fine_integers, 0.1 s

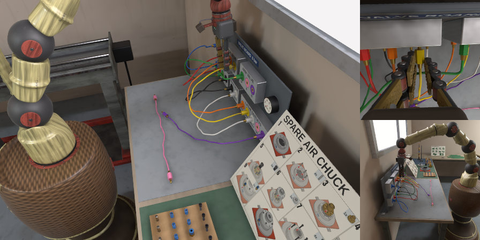R 733 -26 975, 6 -9 -99, -19 -98 8, 14. Base. Camera 256 -801 1506, 24 71 -66, 91 -40 -9
73300,-2600,97500,30449,-2849,1007,1384,0,0,0

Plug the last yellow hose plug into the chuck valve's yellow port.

74125,-2720,97634,30477,-2861,1263,0,-6,1,0
